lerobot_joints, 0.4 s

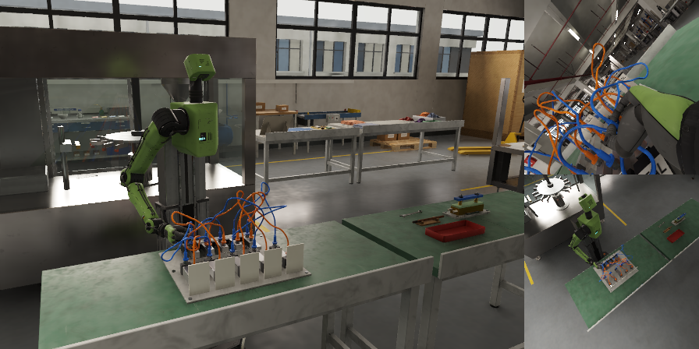R joints -38 17 96 33 100, 324 -194 960, 68 73 -4, 74 -68 4, 0, tips 18 36 106, 19 56 108, 7 45 63, -10 44 55. Torso joints 858. Base. Camera 1766 -1035 1629, -74 62 -24, 64 77 1
{"j1.pos": -38.3, "j2.pos": 16.6, "j3.pos": 95.8, "j4.pos": 33.0, "j5.pos": 99.9, "grip.pos": 0, "thumb_x.pos": 18.0, "thumb_y.pos": 35.9, "thumb_z.pos": 106.0, "index_x.pos": 18.5, "index_y.pos": 56.0, "index_z.pos": 108.1, "middle_x.pos": 6.7, "middle_y.pos": 44.9, "middle_z.pos": 62.6, "ring_x.pos": -10.1, "ring_y.pos": 43.9, "ring_z.pos": 55.2, "t1.pos": 857.6, "forward.pos": 0.0, "left.pos": 0.0, "turn_left.pos": 0.0}

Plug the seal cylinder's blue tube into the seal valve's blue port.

{"j1.pos": -37.1, "j2.pos": 15.3, "j3.pos": 92.9, "j4.pos": 35.0, "j5.pos": 99.3, "grip.pos": 1, "thumb_x.pos": 19.5, "thumb_y.pos": 49.7, "thumb_z.pos": 98.3, "index_x.pos": 21.6, "index_y.pos": 41.9, "index_z.pos": 99.1, "middle_x.pos": 6.6, "middle_y.pos": 44.9, "middle_z.pos": 62.7, "ring_x.pos": -10.1, "ring_y.pos": 43.8, "ring_z.pos": 55.3, "t1.pos": 857.6, "forward.pos": -0.1, "left.pos": 0.0, "turn_left.pos": 0.0}
